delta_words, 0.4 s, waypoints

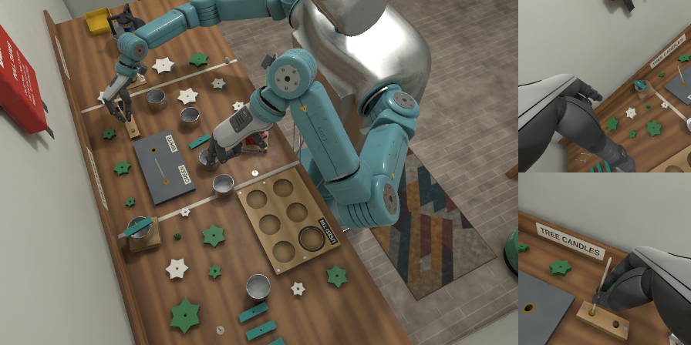R -430 932 725, 19 89 -41, -90 0 -43, 0, tips 15 41 124, 16 56 126, 6 44 71. L -47 621 388, 0 100 0, 90 0 43, 72, tips 15 12 123, 16 -106 124, 6 -44 75. Base. Camera 1017, 0 87 49, 100 0 0

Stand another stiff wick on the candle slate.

R up 24 open 1t500503499i501498500m500500500 L right 0 close 1t500500500i500500500m500501501 B500500500
